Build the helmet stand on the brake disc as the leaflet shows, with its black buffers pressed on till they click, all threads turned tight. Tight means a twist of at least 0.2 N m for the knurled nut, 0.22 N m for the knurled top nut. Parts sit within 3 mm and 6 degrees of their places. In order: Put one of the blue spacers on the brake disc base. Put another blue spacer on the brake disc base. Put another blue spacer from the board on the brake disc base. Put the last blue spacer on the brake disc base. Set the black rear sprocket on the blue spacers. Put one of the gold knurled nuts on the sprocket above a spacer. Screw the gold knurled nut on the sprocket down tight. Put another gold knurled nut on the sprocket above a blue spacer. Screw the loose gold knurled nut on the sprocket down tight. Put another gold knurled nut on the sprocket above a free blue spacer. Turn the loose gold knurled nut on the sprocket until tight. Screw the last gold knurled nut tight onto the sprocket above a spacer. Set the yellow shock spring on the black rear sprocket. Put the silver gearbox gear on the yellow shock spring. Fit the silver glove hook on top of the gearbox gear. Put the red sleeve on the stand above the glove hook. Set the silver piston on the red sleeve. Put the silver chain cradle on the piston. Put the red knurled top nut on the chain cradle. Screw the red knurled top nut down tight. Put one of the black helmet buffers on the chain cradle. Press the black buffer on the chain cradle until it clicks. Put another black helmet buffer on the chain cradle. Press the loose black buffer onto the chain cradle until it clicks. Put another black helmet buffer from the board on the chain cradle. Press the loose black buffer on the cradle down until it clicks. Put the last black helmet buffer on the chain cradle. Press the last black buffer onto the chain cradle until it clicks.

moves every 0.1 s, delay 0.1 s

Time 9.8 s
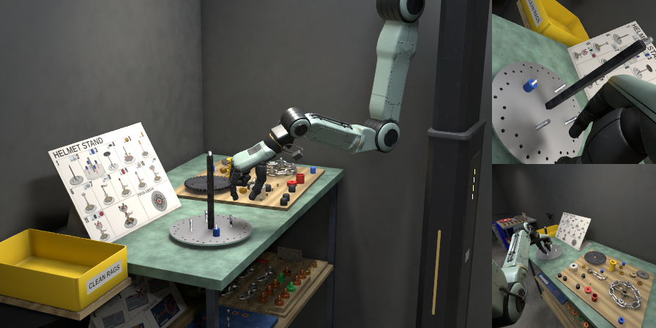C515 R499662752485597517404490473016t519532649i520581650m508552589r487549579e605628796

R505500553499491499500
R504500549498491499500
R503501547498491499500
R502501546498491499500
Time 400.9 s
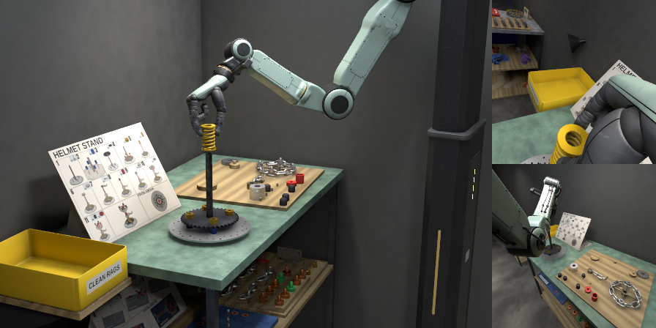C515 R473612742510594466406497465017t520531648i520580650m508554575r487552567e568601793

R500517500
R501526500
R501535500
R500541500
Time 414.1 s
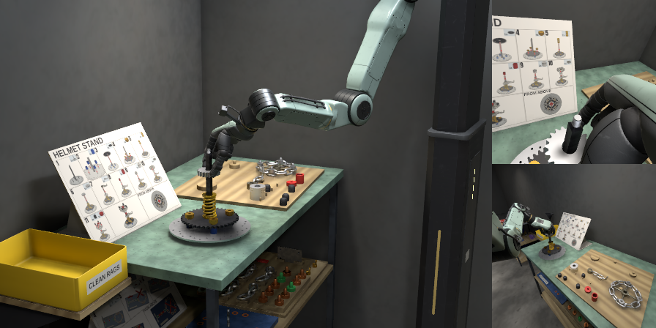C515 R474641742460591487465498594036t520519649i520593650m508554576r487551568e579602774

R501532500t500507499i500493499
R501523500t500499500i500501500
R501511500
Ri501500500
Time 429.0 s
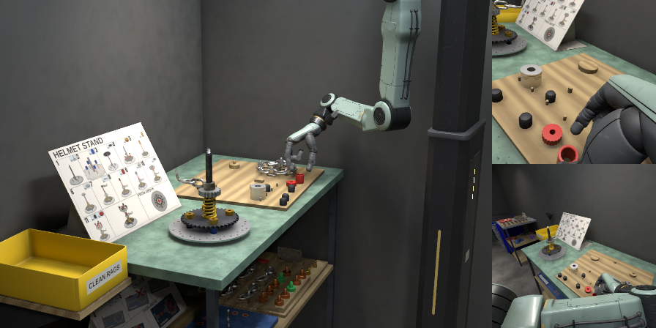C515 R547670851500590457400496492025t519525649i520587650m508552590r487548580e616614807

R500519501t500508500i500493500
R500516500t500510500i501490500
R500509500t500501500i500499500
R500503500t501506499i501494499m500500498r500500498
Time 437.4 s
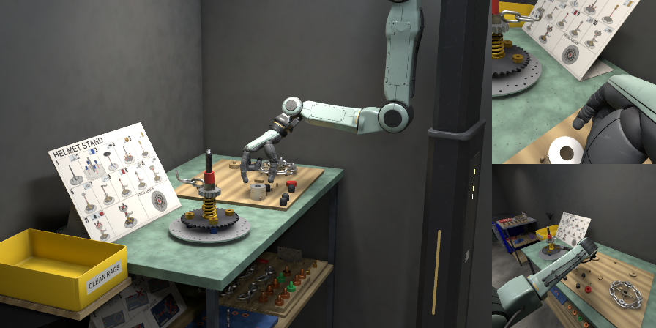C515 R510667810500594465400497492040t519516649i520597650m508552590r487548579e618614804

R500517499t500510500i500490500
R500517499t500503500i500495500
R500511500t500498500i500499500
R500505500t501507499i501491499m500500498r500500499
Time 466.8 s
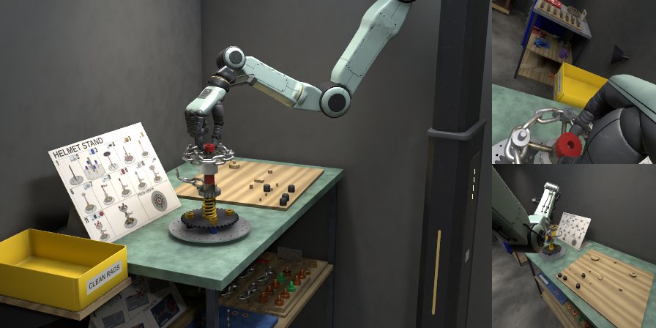C515 R473622742504600491424497435014t518533648i521580650m508552583r487549573e567600791

R501499499500537500500t504522494i503479494m500500496r500501497
R500499499501537500500
R500500499501538500500t504520494i502480494m500501497r500501497
R500499499501538501500t504520495i502482495m500501498
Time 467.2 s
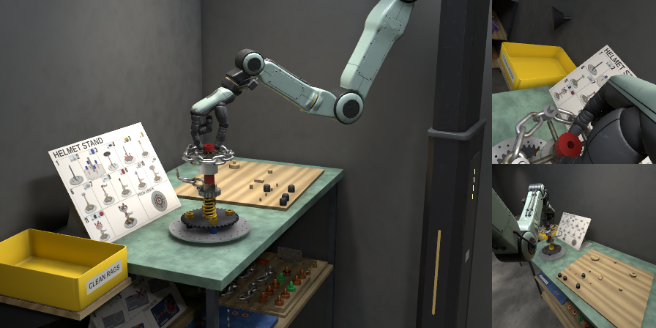C515 R473622742499600490401497486015t518532648i521580650m508552578r487550570e575603787

R500499499501537500500t504518495i502484495m500501498r500501498
R500500499501538500500i502485496m500501499
R500500499501539500500t503517496
R500499499501539500500t503518495
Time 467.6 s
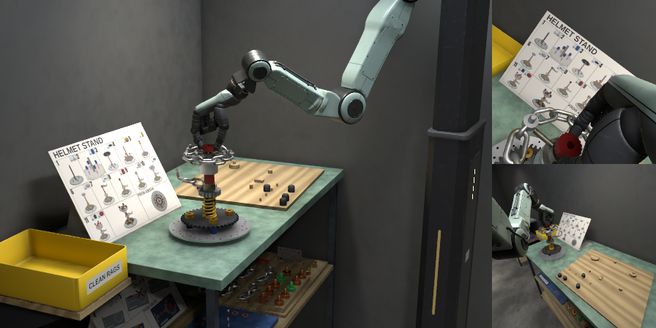C515 R473622742494599492409497542016t519532649i520580649m508553576r487551567e574601778

R499499499501536500500t502514497i502489497
R499499499501524500500t500504499i500497499
R499499500501507499500t501500500i500501500
R499499501501486499500t501499500
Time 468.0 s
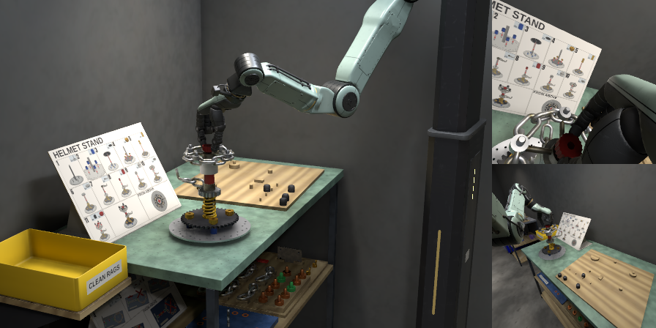C515 R474622742490599497440497580017t518531649i520580649m508554576r487551567e568594769

R499499501501469500500
R500500501500462500500t501500500i500501500
R499500502500461500500t500498500i499503500
R499500501500461500500i500503500
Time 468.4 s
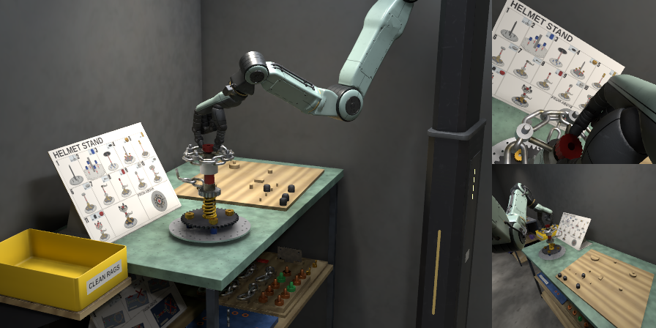C515 R473621742493600494415497553020t519529649i520582650m508554576r487551567e572599776

R499501500499462500500i500501500
R499501500499463500500t500499500m500499504r500499504
R499500500499463500500m500500507r500497507
R499500500499462500500i500501500m500500507r500497508
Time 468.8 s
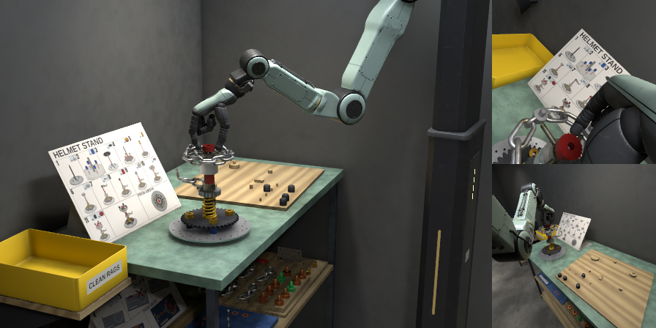C515 R473621742497600492400497498022t519527649i520584650m508553577r487551568e575603785

R499500501499462500500m499500507r500499507
R499500500499463500500m499499506r500500505
R499500499499463500500
R499501499500462500500m500500503r500500502
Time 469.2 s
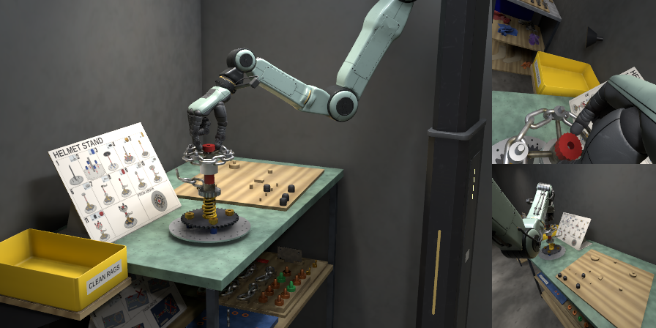C515 R473621742502600491417497445023t519527649i520585650m508553586r487548578e569601790

R499500500500461500500
R499499500499461499500m500500502
R500499500499461499500m500500501
R500499499500462499500
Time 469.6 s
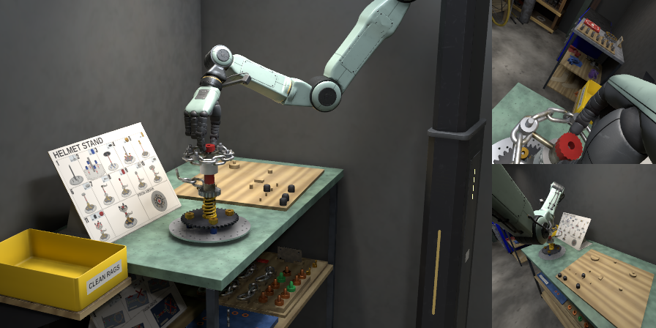C515 R473622742506600494460497408023t519527649i520585650m508552589r487548579e557593792

R500500499500464499500
R500499499500471499500t500504500i499498500
R500499499500483500500t500506500i500496500
R500499500500499500500
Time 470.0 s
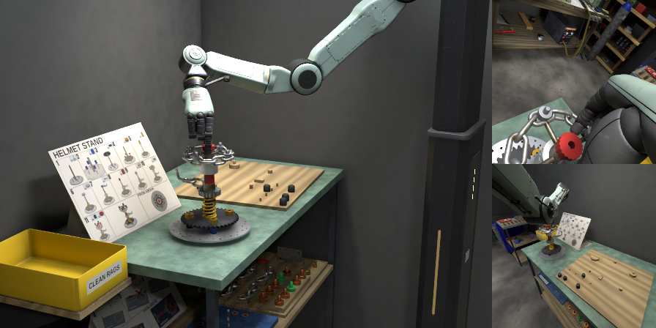C515 R473622742509600498512497401022t519528649i520585650m508552589r487548579e542579789

R501499501500518500500t500500499i500496500
R501500501500531500500t500502499i500499500
R502500501500536500500t501512497i501491498m500500498r500500498
R502500501500538500500t503522495i503482495m500500496r500500496
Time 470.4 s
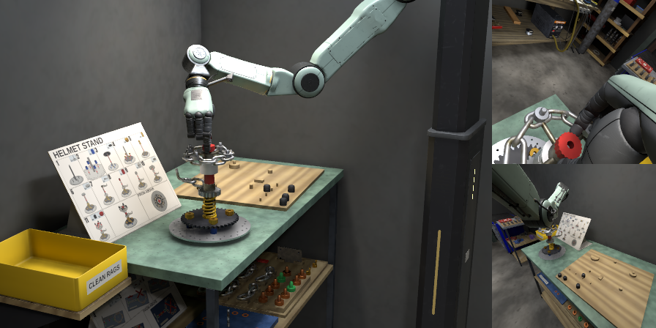C515 R472622742508600496492497400018t519530648i520582650m508552589r487548579e547585791

R501500501499539500500t503526493i504477493
R500500500499539500500t504524493m500500496r500500496
R501500500500539500500t504524493i503477493m500500496r500500497
R501500500501538501500m500500496r500500497
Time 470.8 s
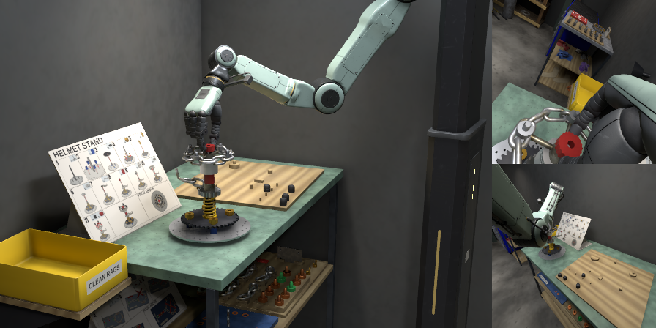C515 R473622742506599492438497421014t518533648i521580650m508552585r487548575e562597792

R500500499501537501500m500500496r500501497
R500500499500537501500t505523494i503479494m500500496r500501497
R500500500500538501500
R500500500500538500500t505521494i503482495m500501497r500501497
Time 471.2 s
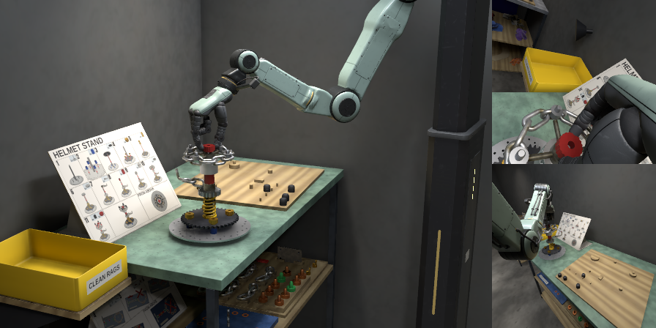C515 R473622742500600490406497467014t518533648i521580649m508552580r487549571e573603788

R500500499501537500500t504520494i502483495
R500500499501537500500t504518495i502485496m500501498r500501498
R500500499501538500500i501485496r500502499
R500500499501539500500i502484496m500501499
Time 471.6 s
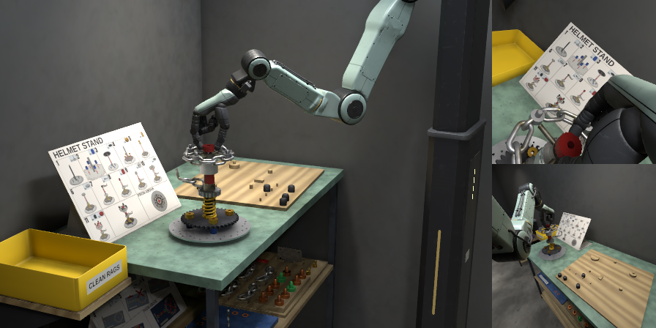C515 R473622742495600491403497522015t519532648i521580650m508553577r487550568e575602782

R499500499501539500500t504519495
R499499499501539500500
R499499500501528500500
R499499500501512500500
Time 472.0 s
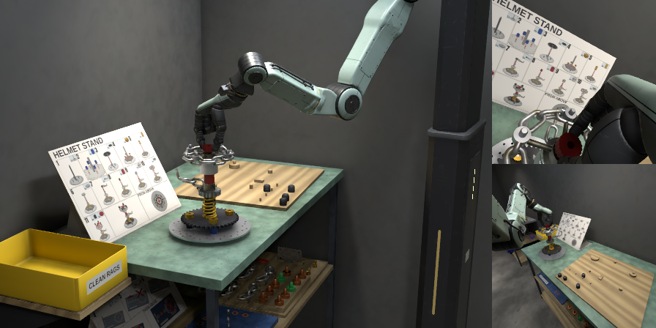C515 R474622742491600495431498572016t519532648i521580650m508554576r487552568e569596771

Rt504518496i502485496
hold
Rt503515496i501487496
R498500500501502500500t501507499i500494499
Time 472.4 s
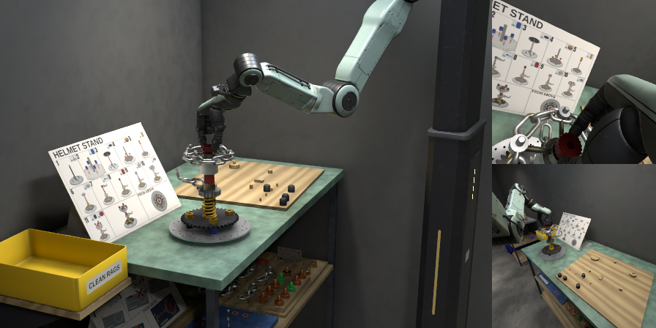C515 R474622742491600497439497579016t519532649i521580650m508554576r487552568e568594769

R499500501501503500500t499500500i501500500
R499499501500491500500i500501500
R498500501500474500500t501500500i500501500
R499500502500464500500i500501500
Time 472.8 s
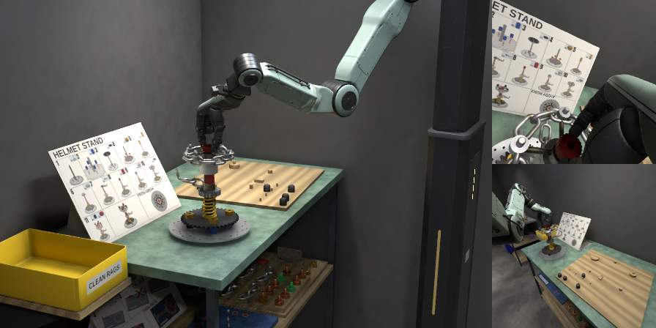C515 R473621742491600497436497577019t518530649i521581650m508554576r487552568e568594770

R500500502500461500500t500499499i500502500
R500500501500461500500t500499499i500503500
R499501501499462500500t499498499i500502500
R498501500499463500500
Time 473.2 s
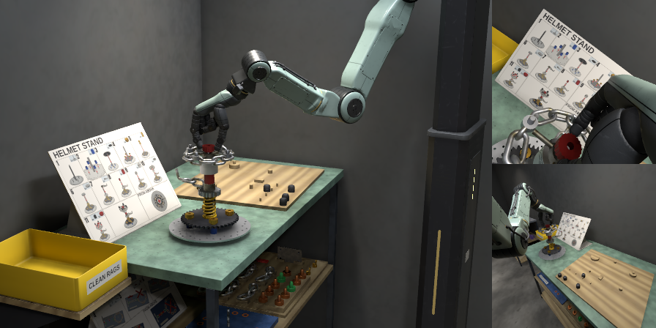C515 R473621742495600493405497531021t519528648i520583650m508554576r487552568e574601780

R499500500499463501500t500499500m500499503r500499503
R499500500499462501500m500499507r500498506
R499500501499462500500i499501500m500500507r500499506
R499500500499463500500m500500507r500499506
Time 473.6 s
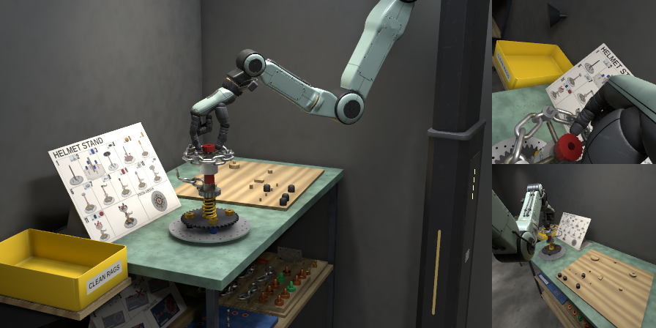C515 R473622742499600491403497475023t518527648i520584650m508553579r487551571e574603787

R499500500500463500500m500500503r500499506
R499500500500462500500m500500503r500498505
R499500499499461499500m500500503
R499500499499461499500
